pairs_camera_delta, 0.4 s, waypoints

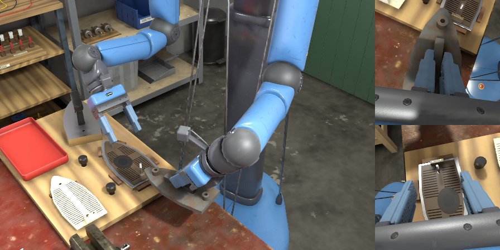R -167 21 1178, 46 89 -2, -77 38 -51, 66. L -18 124 1027, -55 36 76, 57 -49 65, 14. Base. Camera 1623, -1 -81 -59

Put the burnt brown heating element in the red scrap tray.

R: position x=+29 y=+51 z=-3 rotation rx=-0.4 ry=-0.4 rz=-0.3 grip=-18 | L: position x=+1 y=-2 z=-1 rotation rx=+0.0 ry=-0.1 rz=+0.1 grip=-13 | base forward=+0 left=+0 turn_left=+0.0
